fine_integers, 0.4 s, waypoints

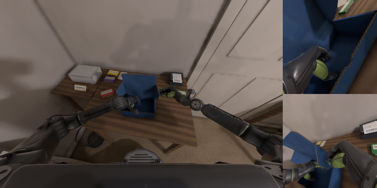R 482 -124 920, 9 93 -35, 100 -9 0, 0, tips 14 41 123, 21 56 125, 4 56 125, -13 57 122, -28 58 109. L 470 55 780, 9 2 -100, -83 55 -7, 57, tips 15 -10 125, 21 -83 126, 4 -83 125, -13 -83 122, -28 -85 110. Base. Head 0 52. Camera 93 -2 1413, 62 0 -79, 0 -100 0
48208,-12409,92048,-15468,-14105,-10773,0,1420,4142,12340,2084,5566,12491,389,5558,12498,-1250,5676,12165,-2753,5837,10886,46984,5519,78013,-14549,26859,-449,5737,1487,-1034,12468,2087,-8258,12570,379,-8285,12526,-1270,-8339,12160,-2766,-8505,10959,0,0,0,-14,9092

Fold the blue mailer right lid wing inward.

48010,-8580,92132,-15390,-14159,-10734,511,1537,3621,12513,2086,5536,12489,391,5562,12495,-1252,5694,12167,-2761,5903,10887,46776,5686,76406,-14624,26734,-770,4229,2170,-1930,12432,2084,-8274,12571,384,-8336,12523,-1267,-8355,12161,-2768,-8501,10961,-5,4,2,-10,9090
